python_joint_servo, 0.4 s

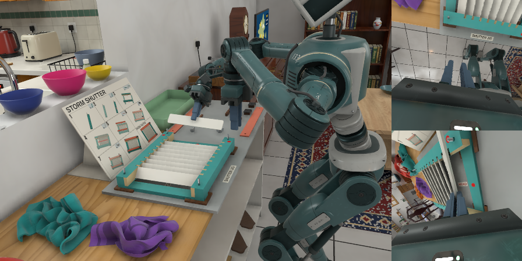R joints 90 31 -100 92 -68 43 -124, 503 14 132, 8 66 -75, -8 -74 -66, 4. L joints 105 90 -75 138 -67 110 -132, 255 330 253, 0 0 -100, -8 -100 0, 18. Torso joints 308. Base. Camera 38 1203 616, 33 -86 -39, -94 -34 -5
right.servo_j([1.576, 0.539, -1.750, 1.602, -1.190, 0.745, -2.161])
right.gripper.move(0.004)
left.servo_j([1.825, 1.569, -1.303, 2.403, -1.165, 1.912, -2.312])
left.gripper.move(0.018)
torso.move(0.308)
base.move(0.000, 0.000, 0.000)

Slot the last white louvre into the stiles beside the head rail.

right.servo_j([1.441, 0.479, -1.698, 1.520, -1.148, 0.732, -2.355])
right.gripper.move(0.000)
left.servo_j([1.824, 1.570, -1.303, 2.404, -1.165, 1.912, -2.313])
